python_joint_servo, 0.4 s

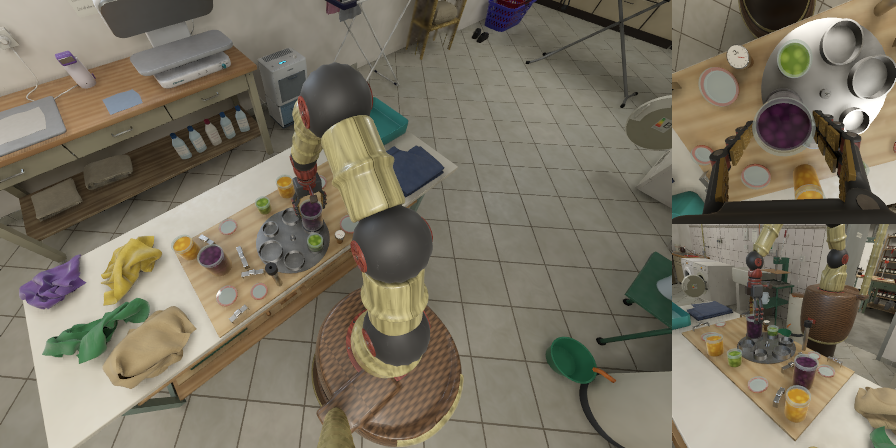R joints 13 24 30 95 0 31 2, 569 -125 144, 0 0 -100, 26 97 0, 90. Torso joints 327. Camera 36 149 1003, 42 -31 -85, -59 -80 0
arm.servo_j([0.230, 0.421, 0.528, 1.650, 0.001, 0.534, 0.027])
arm.gripper.move(0.090)
torso.move(0.327)

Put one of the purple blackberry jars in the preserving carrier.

arm.servo_j([0.231, 0.446, 0.540, 1.639, 0.001, 0.509, 0.026])
arm.gripper.move(0.080)
